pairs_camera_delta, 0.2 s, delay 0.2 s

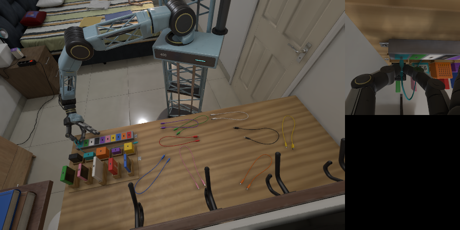R -620 163 1087, 26 97 -1, 96 -26 7, 1, tips 0 -15 175, 30 121 160, 0 10 177, -30 126 155. Camera 1016, -4 -58 -81

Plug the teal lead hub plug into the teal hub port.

position x=+0 y=+4 z=+5 rotation rx=+0.1 ry=+0.0 rz=+0.1 grip=-1 thumb thumb_x=+0 thumb_y=+31 thumb_z=-17 index index_x=+0 index_y=+5 index_z=-4 middle middle_x=+0 middle_y=-45 middle_z=-32 ring ring_x=+0 ring_y=-1 ring_z=+1
